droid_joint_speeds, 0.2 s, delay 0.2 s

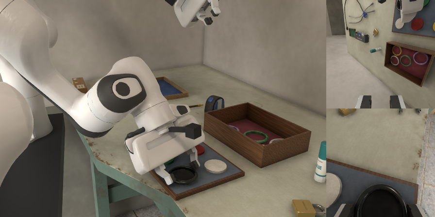R joints 119 54 -68 142 23 34 -88, 445 -136 831, 33 -55 -77, -86 -51 0, 68. L joints -84 19 110 128 28 30 21, 592 91 1139, 24 -66 -71, -24 67 -71, 24. Camera 247 -740 1248, 23 89 -39, 97 -25 -1

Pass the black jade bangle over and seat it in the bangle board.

[-0.02, 0.01, 0.02, -0.01, 0.00, 0.00, 0.00, 0.00, 0.00, 0.00, 0.00, 0.00, 0.00, 0.00, 0.00, 0.70]
